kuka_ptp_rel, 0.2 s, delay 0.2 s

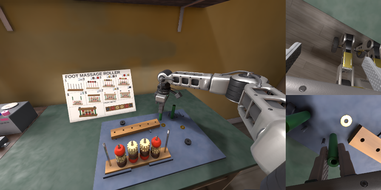R joints 89 58 -96 81 -89 83 -13, 495 -373 825, 0 0 -100, -58 82 0, 17. L joints 110 74 -77 129 -64 111 -119, 289 281 1016, 0 0 -100, 0 -100 0, 110. Torso joints 320. Base. Camera 119 -43 1217, 76 -41 -51, -48 -88 0

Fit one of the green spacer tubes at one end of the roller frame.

R: PTP_REL {A1 0.97, A2 0.17, A3 0.42, A4 0.41, A5 0.27, A6 1.30, A7 0.20}
R: GRIP(11.4)
